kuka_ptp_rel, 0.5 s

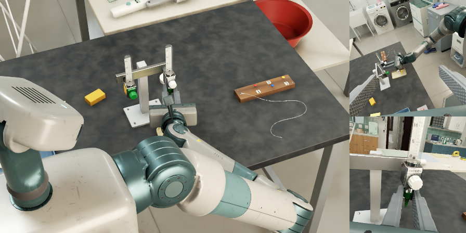R joints -11 47 -7 126 -24 -56 -111, 582 -492 144, 91 -36 -21, -37 -93 0, 18. L joints 83 33 -33 106 -54 87 -24, 467 61 584, -21 -83 -51, -95 31 -11, 128. Torso joints 749. Camera -565 27 1329, 63 -29 -72, -43 -90 -1

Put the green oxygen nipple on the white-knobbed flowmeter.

R: PTP_REL {A1 -11.36, A2 13.72, A3 10.35, A4 -14.88, A5 4.10, A6 48.46, A7 6.66}
R: GRIP(8.2)
L: PTP_REL {A1 -0.08, A2 0.00, A3 -0.01, A4 -0.33, A5 -0.01, A6 0.16, A7 -0.26}
